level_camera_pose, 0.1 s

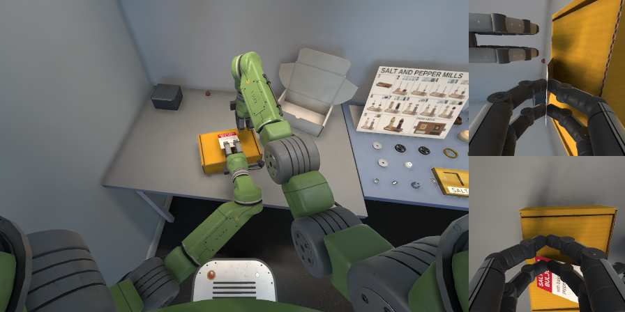R 37 597 525, 0 100 0, 21 0 -98, 0, tips 18 -7 146, 18 6 146, -18 7 146, -18 -6 146. L -13 606 436, -21 28 94, 6 96 -27, 0, tips 18 6 145, 18 -6 146, -18 -6 146, -18 6 145. Base. Head 0 57. Camera 724, 0 84 54, 100 0 0
R509649381500600500521500402000t500500500i500500500m500500500r500500500 L497652359479528594506596473000t500500500i500500500m500500500r500500500 B500500500 E500500

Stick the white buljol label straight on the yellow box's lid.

R500651379500600500521500402000t500503499i500496498m500497498r500503498 L497653359480538590508592463000t500493497i500515492m500514493r500490496
